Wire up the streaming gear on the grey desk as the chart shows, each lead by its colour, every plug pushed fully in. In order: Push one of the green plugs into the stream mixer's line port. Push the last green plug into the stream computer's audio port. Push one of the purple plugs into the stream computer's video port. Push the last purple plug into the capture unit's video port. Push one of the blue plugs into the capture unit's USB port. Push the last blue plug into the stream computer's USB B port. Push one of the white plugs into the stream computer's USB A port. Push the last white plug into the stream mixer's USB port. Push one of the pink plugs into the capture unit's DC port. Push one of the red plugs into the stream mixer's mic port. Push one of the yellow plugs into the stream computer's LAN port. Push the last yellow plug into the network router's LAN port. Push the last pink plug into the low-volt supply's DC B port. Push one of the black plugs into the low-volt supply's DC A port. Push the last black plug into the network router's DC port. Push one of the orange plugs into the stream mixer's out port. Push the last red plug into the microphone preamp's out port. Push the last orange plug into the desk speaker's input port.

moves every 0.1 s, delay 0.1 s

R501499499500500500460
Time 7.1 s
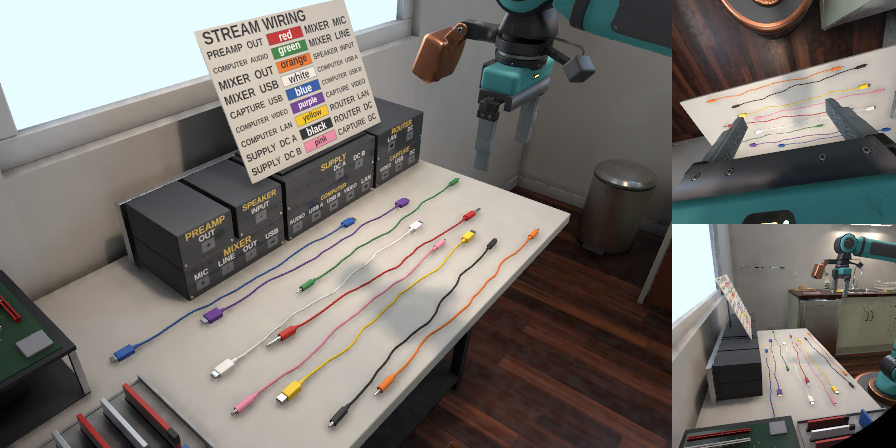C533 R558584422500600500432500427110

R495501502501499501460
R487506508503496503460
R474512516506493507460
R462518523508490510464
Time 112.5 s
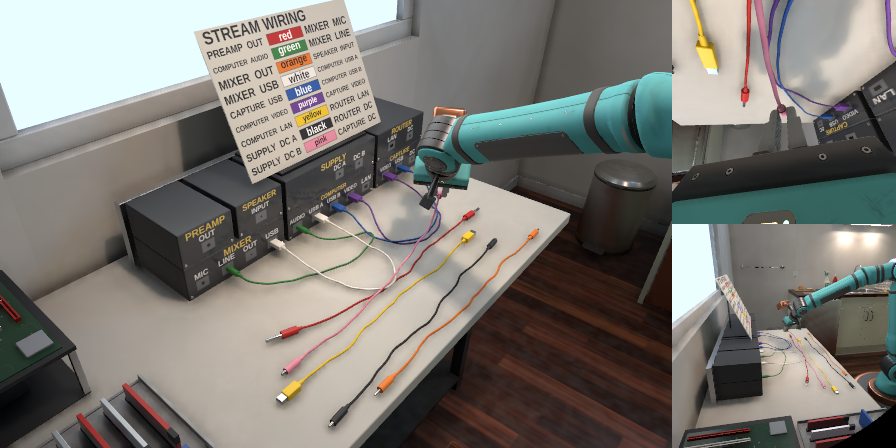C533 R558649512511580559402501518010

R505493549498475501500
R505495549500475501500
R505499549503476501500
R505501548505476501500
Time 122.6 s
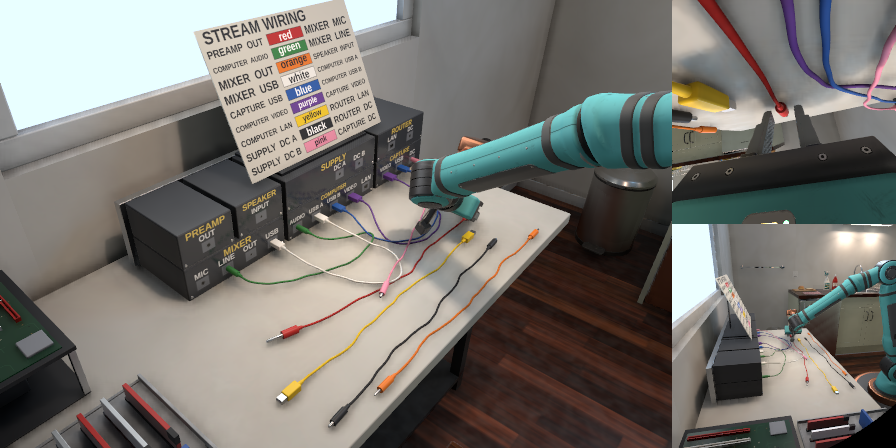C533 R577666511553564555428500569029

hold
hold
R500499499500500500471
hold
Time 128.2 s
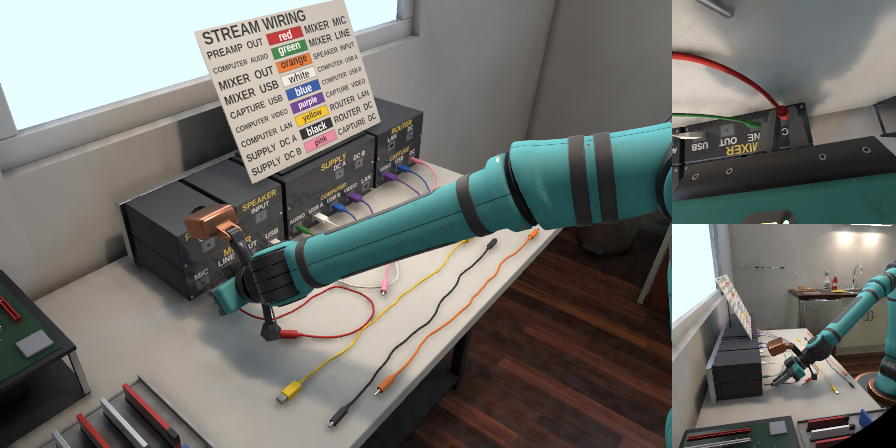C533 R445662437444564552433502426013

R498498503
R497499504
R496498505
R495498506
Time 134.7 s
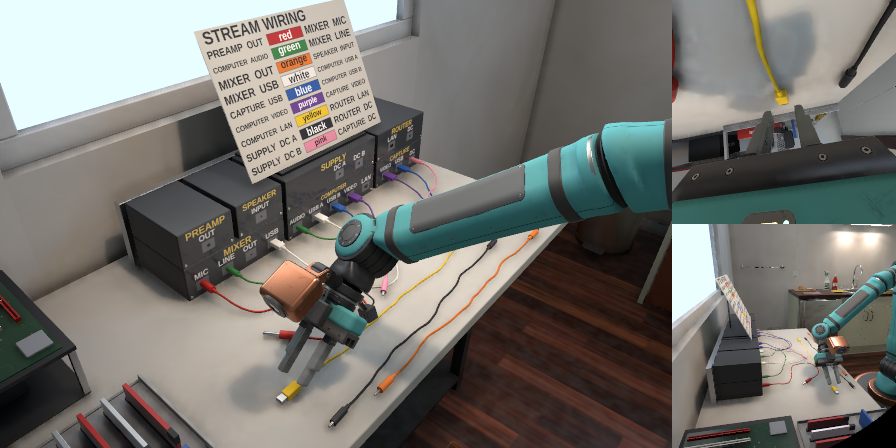C533 R481664386449564443575500434030

R500511499
R501505499
R501502500
hold
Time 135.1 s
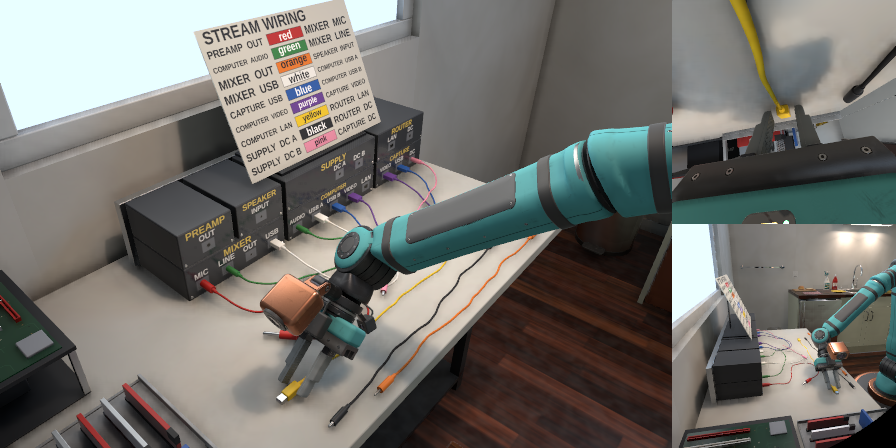C533 R481667386449564443575500434030

hold
R501499500500500500470
hold
hold
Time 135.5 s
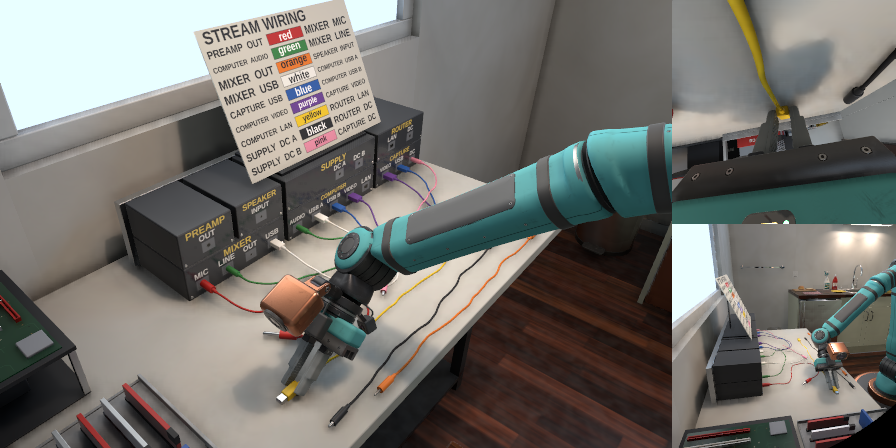C533 R481667386449564443575500434015

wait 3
R501486501500502500500
R502475504500505500500
R507468517500510500500
R513469532500514500500
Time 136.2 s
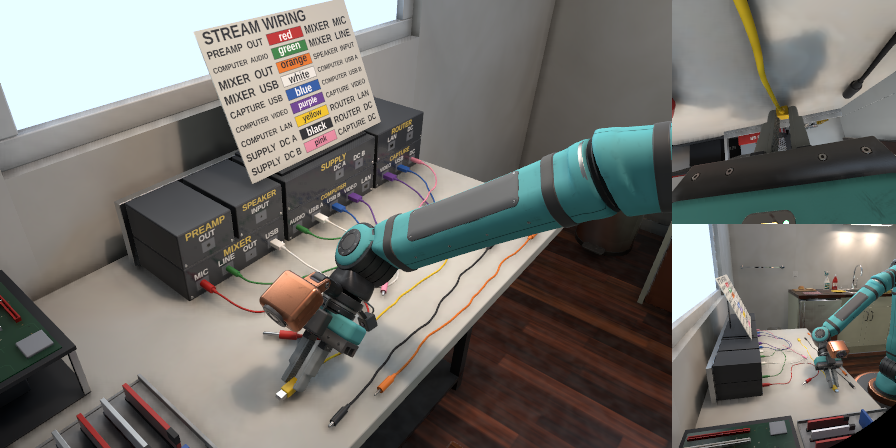C533 R481662387448564444573500431015

R518476549500517500500
R522482560500519501500
R525487567501520500500
R526489569501521500500
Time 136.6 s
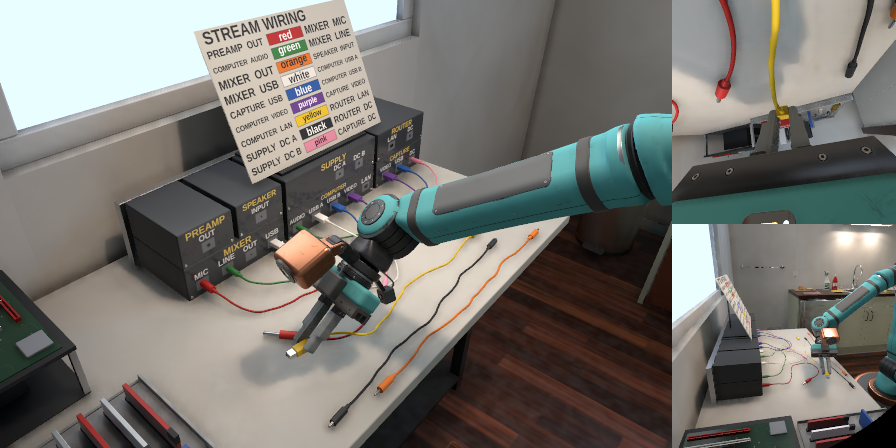C533 R487655403438564455558499419015

R526489570501521500500
R526490570501521500500
R526491571500521500500
R527492571500521500500
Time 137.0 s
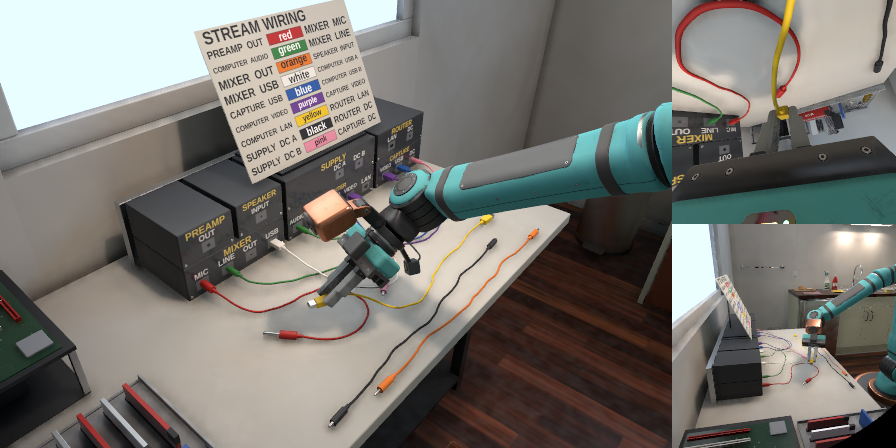C533 R495651427429564471537500407015

R527494571500521500500
R527496572501522500500
R527498572501522500500
R527499572501522500500
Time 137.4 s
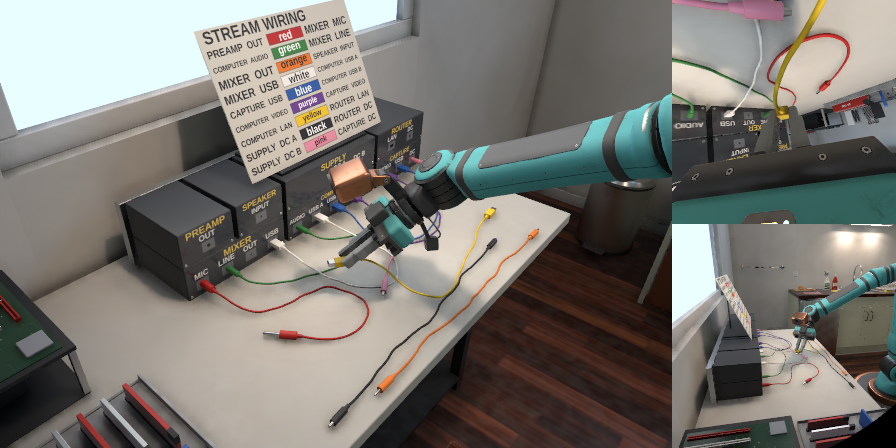C533 R504649451424564489514499401015

R527500572501521500500
R527502572501521500500
R527504572501521500500
R527506571501522500500
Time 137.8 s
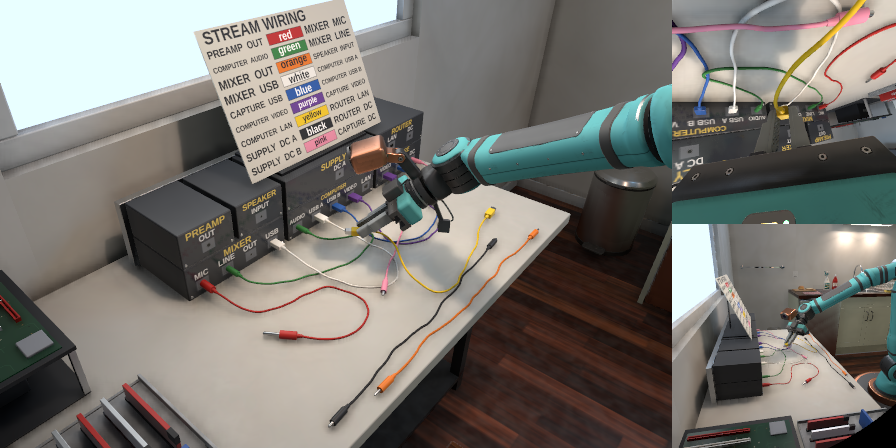C533 R513650476423563507490499401015

R527506571501522500500
R527507571501522500500
R527508571501521500500
R527509571501521500500
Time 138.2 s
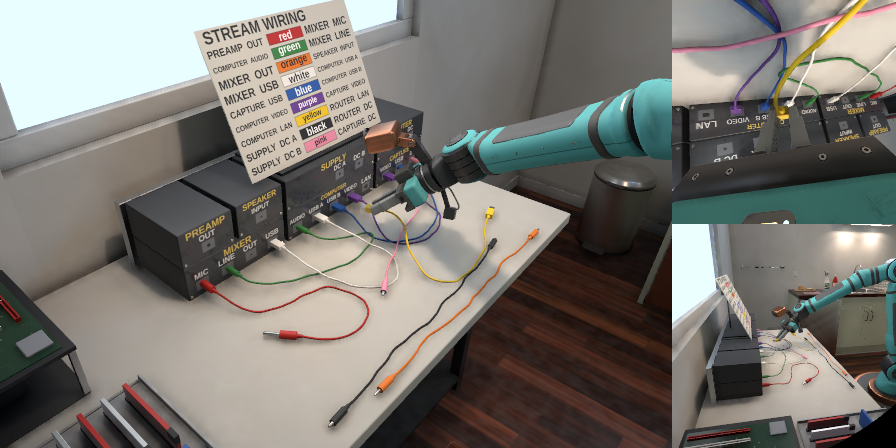C533 R522652500427563526465499406015

R524510568501521500500
R519513563501521500500
R507517550501520500500
R496520536501517500500
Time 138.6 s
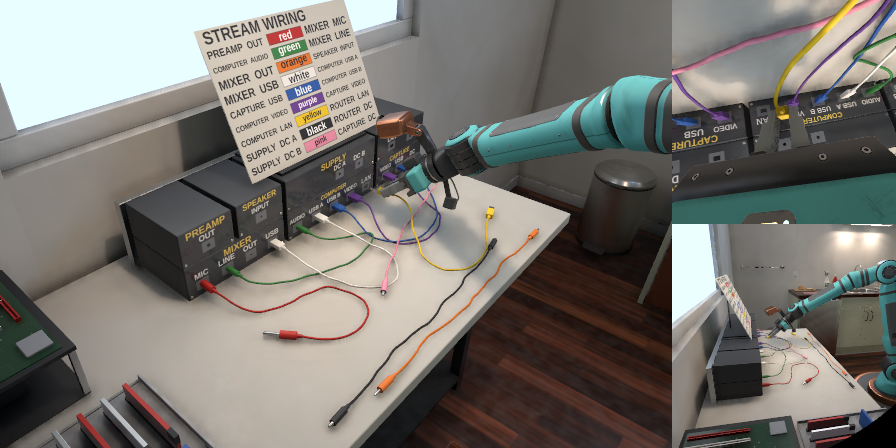C533 R529656523435563542444498417015

R489517522501512500500
R489511513501507500500
R492504507
R495501504
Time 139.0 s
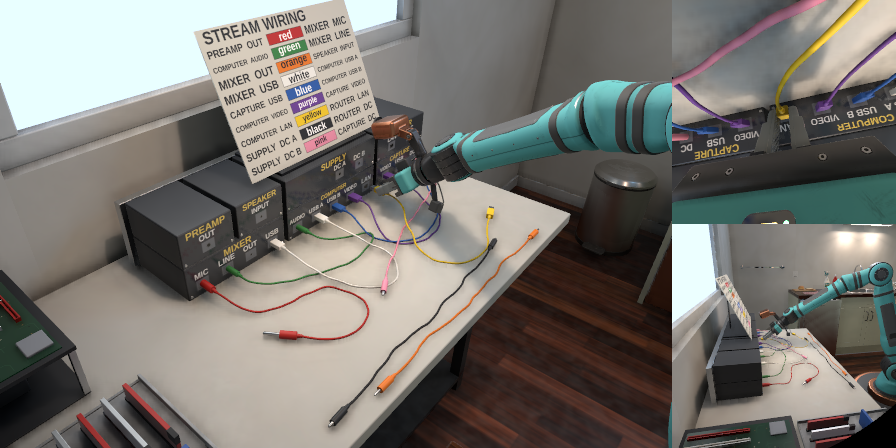C533 R526662531441563551434499425015

R497499501
hold
hold
hold
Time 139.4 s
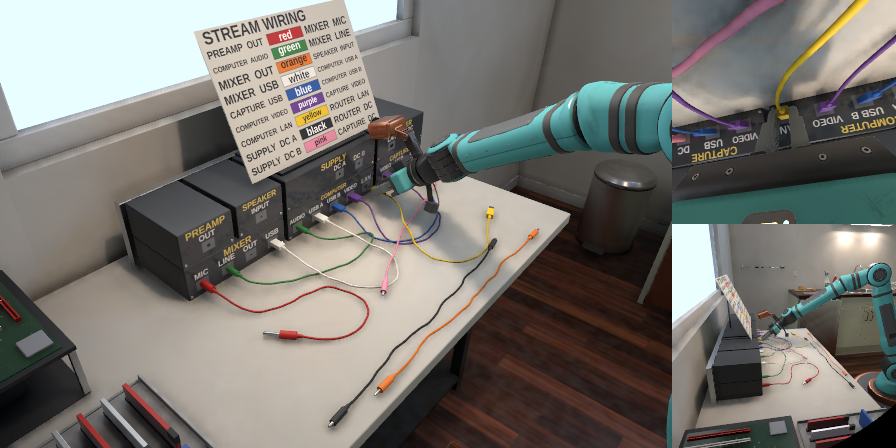C533 R525662531441563551433499425015

hold
hold
hold
R499499498
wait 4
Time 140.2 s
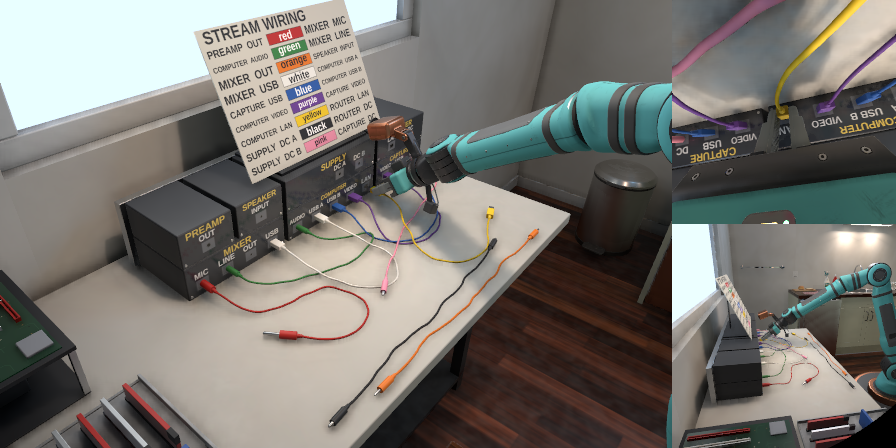C533 R525662531441563551433499425015

R499498499
R498498500500500499500
R497498501
R497498502
R496498502
R496498503
